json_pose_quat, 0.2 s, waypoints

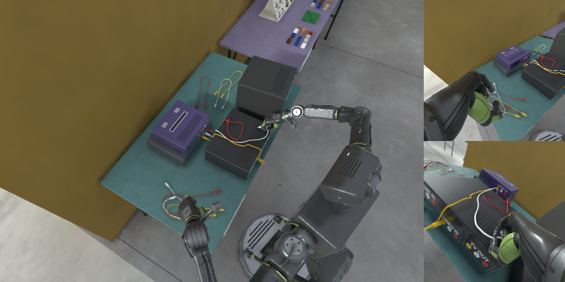R 502 -306 122, 7 24 -97, 80 57 20, 0, tips 17 39 105, 20 49 106, 7 45 63, -11 43 56, -22 42 51. L 379 334 419, 0 -42 -91, -100 0 -1, 11, tips 18 -28 106, 17 -66 108, 7 -43 74, -10 -40 66, -21 -40 59. Base. Camera 138 497 1391, 37 -36 -86, -70 -71 0
{"right": {"position": [0.502, -0.306, 0.122], "rotation": [0.020, -0.448, -0.885, -0.123], "gripper": 0.000, "thumb": [0.017, 0.039, 0.105], "index": [0.020, 0.049, 0.106], "middle": [0.007, 0.045, 0.063], "ring": [-0.011, 0.043, 0.056], "little": [-0.022, 0.042, 0.051]}, "left": {"position": [0.379, 0.334, 0.419], "rotation": [0.152, 0.689, -0.691, 0.155], "gripper": 0.011, "thumb": [0.018, -0.028, 0.106], "index": [0.017, -0.066, 0.108], "middle": [0.007, -0.043, 0.074], "ring": [-0.010, -0.040, 0.066], "little": [-0.021, -0.040, 0.059]}, "base": [0.000, 0.000, 0.000]}

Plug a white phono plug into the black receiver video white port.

{"right": {"position": [0.503, -0.303, 0.122], "rotation": [0.023, -0.450, -0.885, -0.121], "thumb": [0.020, 0.057, 0.095], "index": [0.023, 0.033, 0.094], "middle": [0.007, 0.044, 0.064], "ring": [-0.011, 0.044, 0.056], "little": [-0.021, 0.041, 0.052]}, "left": {"rotation": [0.149, 0.690, -0.690, 0.157], "index": [0.017, -0.066, 0.107], "little": [-0.022, -0.040, 0.059]}}
